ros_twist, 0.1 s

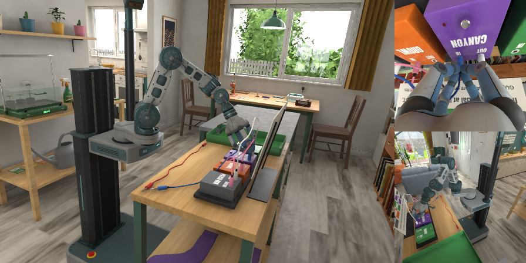R 653 96 114, 60 -11 -79, 68 59 43, 7, tips 0 -11 158, 13 0 158, 0 14 159, -15 0 159. Base. Camera 899 -949 517, -41 86 -31, 89 45 6

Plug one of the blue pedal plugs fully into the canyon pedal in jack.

twist: {linear: {x: -0.020, y: 0.002, z: 0.025}, angular: {x: 0.00, y: 0.00, z: 0.00}}
gripper: {position: 0.041}
thumb: {thumb_x: 0.000, thumb_y: -0.014, thumb_z: -0.007}
index: {index_x: 0.000, index_y: 0.000, index_z: 0.000}
middle: {middle_x: 0.000, middle_y: 0.012, middle_z: 0.001}
ring: {ring_x: -0.022, ring_y: 0.000, ring_z: -0.003}
cmd_vel: {linear: {x: 0.000, y: 0.000}, angular: {z: 0.00}}
